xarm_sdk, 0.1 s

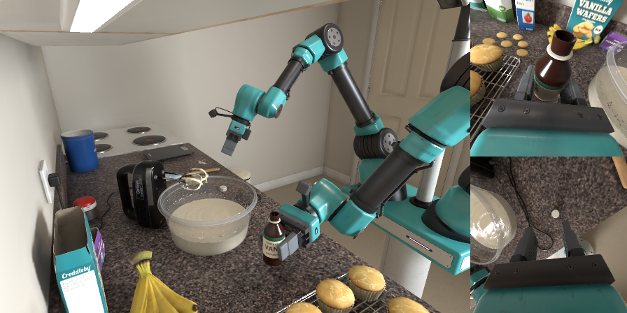R 655 -271 153, 43 -4 -90, -44 -88 -17, 45. L 729 164 85, 93 30 -21, 30 -95 0, 44. Camera 991 590 467, -36 -87 -35, -92 39 -2
right.set_servo_cartesian([655.2, -271.1, 152.6, -169.2, -23.1, -31.1])
right.set_gripper_position(403)
left.set_servo_cartesian([728.6, 163.8, 84.6, -179.3, -77.9, 16.9])
left.set_gripper_position(397)

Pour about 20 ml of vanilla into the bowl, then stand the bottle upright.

right.set_servo_cartesian([655.2, -271.1, 152.5, -169.2, -23.1, -31.0])
left.set_servo_cartesian([728.6, 163.8, 55.6, -180.7, -77.7, 18.3])
left.set_gripper_position(308)
